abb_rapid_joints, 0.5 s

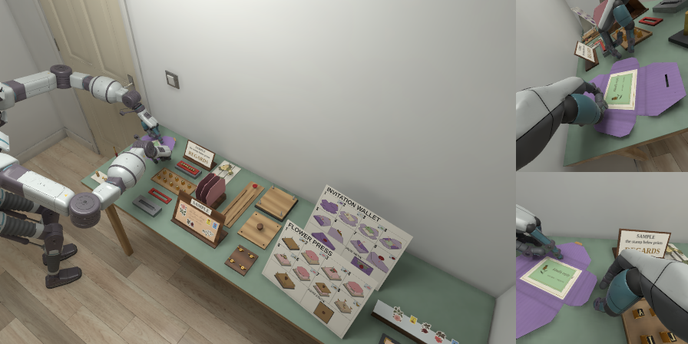R joints 97 50 -79 99 63 -52 56, 789 -139 28, -14 33 -93, 99 9 -11, 12, tips 22 35 154, 23 80 155, 9 54 93. L joints 101 43 -84 90 81 -46 -8, 811 102 12, 1 -1 -100, -60 80 -1, 0, tips 45 -96 117, 40 -137 150, 8 -50 80. Torso joints 406. Base. Camera 575 -1625 1466, 34 59 -73, 89 -46 4
T_ROB_R: MoveAbsJ [97.2,49.6,-79.4,99.5,63.1,-51.9,56.0], vmax, fine, tool0;
T_ROB_R: g_MoveTo 11.7;
T_ROB_R: Set_thumb [21.7,35.2,153.7];
T_ROB_R: Set_index [23.4,80.4,154.8];
T_ROB_R: Set_middle [8.5,54.1,93.3];
T_ROB_L: MoveAbsJ [101.1,42.6,-83.8,90.1,81.1,-46.3,-8.1], vmax, fine, tool0;
T_ROB_L: g_MoveTo 0.0;
T_ROB_L: Set_thumb [44.7,-95.6,117.4];
T_ROB_L: Set_index [39.9,-136.5,149.7];
T_ROB_L: Set_middle [7.6,-49.7,80.0];
Set_torso [405.6];
Set_base [0.0,0.0,0.0];

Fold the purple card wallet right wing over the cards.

T_ROB_R: MoveAbsJ [96.7,49.4,-79.4,99.1,62.8,-51.6,55.9], vmax, fine, tool0;
T_ROB_R: g_MoveTo 12.0;
T_ROB_R: Set_thumb [21.8,35.3,153.1];
T_ROB_R: Set_index [23.2,80.6,154.8];
T_ROB_R: Set_middle [8.5,54.1,93.4];
T_ROB_L: MoveAbsJ [101.0,42.3,-84.0,89.7,80.9,-46.5,-8.1], vmax, fine, tool0;
T_ROB_L: Set_thumb [45.0,-96.1,117.1];
T_ROB_L: Set_index [40.9,-135.5,149.7];
T_ROB_L: Set_middle [7.6,-49.7,79.9];
Set_base [0.1,-0.3,0.0];
